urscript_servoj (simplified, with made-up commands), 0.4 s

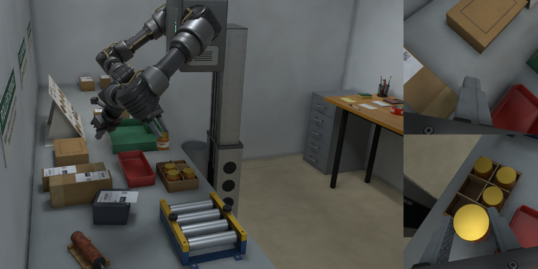R joints 56 0 -100 105 -56 -11 -134, 189 114 983, -47 42 -78, 67 74 -1, 45. L joints 51 38 -88 115 -36 -42 -98, 446 92 975, 36 -45 -81, -78 -62 0, 0. Torso joints 947. Base. Camera 423 1663 1570, -24 -91 -35, -97 24 4
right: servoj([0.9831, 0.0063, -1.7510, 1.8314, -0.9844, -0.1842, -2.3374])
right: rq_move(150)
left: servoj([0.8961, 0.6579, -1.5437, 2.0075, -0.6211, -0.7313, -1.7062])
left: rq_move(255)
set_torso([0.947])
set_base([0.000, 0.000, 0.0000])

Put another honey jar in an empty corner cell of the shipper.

right: servoj([0.9906, -0.0613, -1.7597, 1.7658, -1.0011, -0.1424, -2.3708])
right: rq_move(170)
set_base([0.000, 0.000, -0.0001])
